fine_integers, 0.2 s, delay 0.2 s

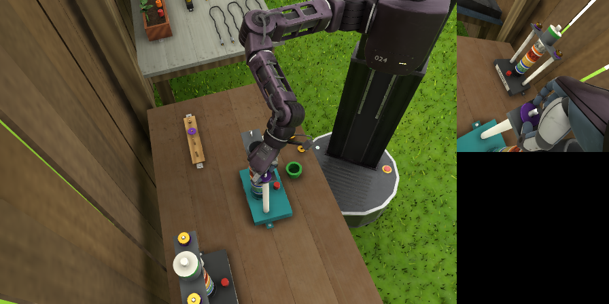R 594 -222 279, 0 0 -100, 92 -39 0, 19, tips 14 17 91, 14 60 92, 5 37 54, -8 33 50, -18 33 45. Base. Camera 1005 -42 1099, -45 -32 -83, -43 90 -10
59361,-22173,27874,-26204,-17325,-44,1913,1389,1685,9081,1411,6022,9205,520,3692,5435,-820,3264,4958,-1827,3270,4479,0,0,0

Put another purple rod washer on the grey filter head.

58093,-24605,31947,-26413,-16983,-46,3004,1189,984,9081,1311,6822,9105,520,3692,5935,-820,3360,5406,-1736,3265,4779,12,6,-1
